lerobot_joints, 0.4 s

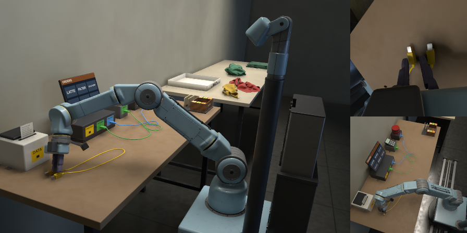R joints -15 47 10 67 -3 82 -81, 622 294 34, -18 41 -90, 92 -25 -30, 21. Torso joints 343. Base. Camera -112 1083 583, 34 -89 -31, -93 -37 6
{"j1.pos": -14.8, "j2.pos": 47.4, "j3.pos": 10.0, "j4.pos": 66.7, "j5.pos": -2.8, "j6.pos": 81.6, "j7.pos": -81.4, "grip.pos": 29, "t1.pos": 342.8, "forward.pos": 0.0, "left.pos": 0.0, "turn_left.pos": 0.0}

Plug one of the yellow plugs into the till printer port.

{"j1.pos": -14.9, "j2.pos": 47.2, "j3.pos": 10.2, "j4.pos": 68.9, "j5.pos": -1.9, "j6.pos": 79.2, "j7.pos": -80.9, "grip.pos": 29, "t1.pos": 342.7, "forward.pos": 0.0, "left.pos": 0.0, "turn_left.pos": 0.0}
